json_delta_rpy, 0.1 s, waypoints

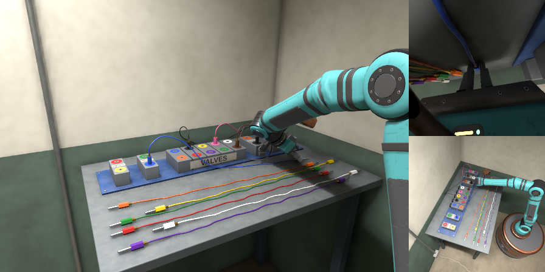R 689 -320 15, -20 -70 -68, 96 -27 0, 14. Base. Camera 11 512 452, 82 -48 -32, -50 -86 0

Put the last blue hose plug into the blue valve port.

{"arm": {"position": {"x": 2.5, "y": 4.3, "z": 15.0}, "rotation": {"roll": 0.4, "pitch": 0.2, "yaw": -0.5}, "grip": 0.00}, "base": {"forward": -0.2, "left": 0.0, "turn_left": 0.0}}
